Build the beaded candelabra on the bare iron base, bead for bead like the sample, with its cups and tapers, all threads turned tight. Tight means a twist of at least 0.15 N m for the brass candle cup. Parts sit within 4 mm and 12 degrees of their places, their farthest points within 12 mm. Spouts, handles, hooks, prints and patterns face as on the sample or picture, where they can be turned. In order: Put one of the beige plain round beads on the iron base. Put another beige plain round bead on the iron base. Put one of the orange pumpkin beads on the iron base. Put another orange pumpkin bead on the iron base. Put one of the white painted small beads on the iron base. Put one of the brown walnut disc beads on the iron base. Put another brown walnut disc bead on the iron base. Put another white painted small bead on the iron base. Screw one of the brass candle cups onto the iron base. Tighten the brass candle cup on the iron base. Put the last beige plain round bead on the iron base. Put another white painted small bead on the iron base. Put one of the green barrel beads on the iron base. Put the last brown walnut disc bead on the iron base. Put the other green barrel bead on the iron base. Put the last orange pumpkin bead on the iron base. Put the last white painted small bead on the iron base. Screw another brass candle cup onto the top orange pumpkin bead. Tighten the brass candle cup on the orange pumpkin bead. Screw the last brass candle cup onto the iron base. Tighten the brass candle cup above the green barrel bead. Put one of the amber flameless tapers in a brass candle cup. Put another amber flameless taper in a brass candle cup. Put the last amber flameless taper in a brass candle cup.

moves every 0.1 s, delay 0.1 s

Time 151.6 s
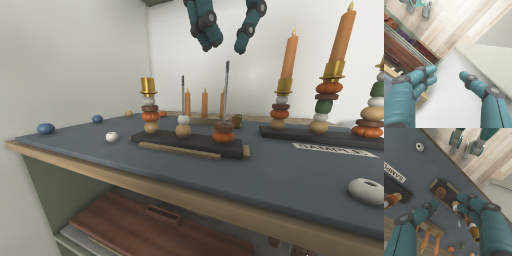C515 R510481305500600500410500457034t500474646i512525647m488525647e583416292 L365501278500600500408500461042t500530646i512471646m488471647e362456204 E496516

hold
R500500500 B500500495
B500501486
B500502476
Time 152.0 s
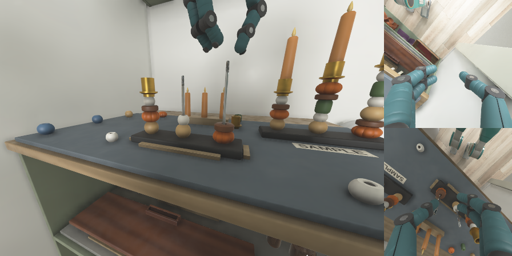C515 R510481305500600500410500457034t500474646i512525647m488525647e584416291 L365501278500600500408500462042t500530646i512471646m488471647e362456206 E496516

L500501500 B500502467
B500502458
B500503450
B501504443
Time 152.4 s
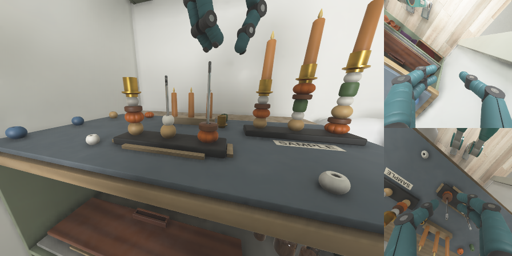C515 R510480305500600500410500457034t500474646i512525647m488525647e585416290 L365501278500600500408500462042t500530646i512471646m488471647e362456207 E496516

B501504436
B500504430
B500504426
B501504423
